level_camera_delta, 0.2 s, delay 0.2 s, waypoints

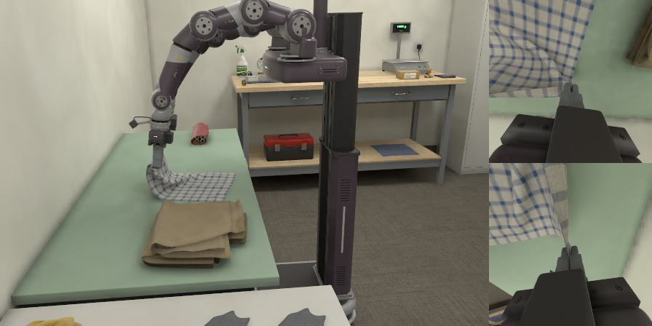R -337 474 1650, -17 97 16, -98 -16 -8, 6. L -313 476 1418, -14 99 -1, -7 -2 -100, 3. Base. Camera 759, -1 32 95, 100 2 0

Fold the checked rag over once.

R494507499499500501498 L494508499500500502499 B500499500
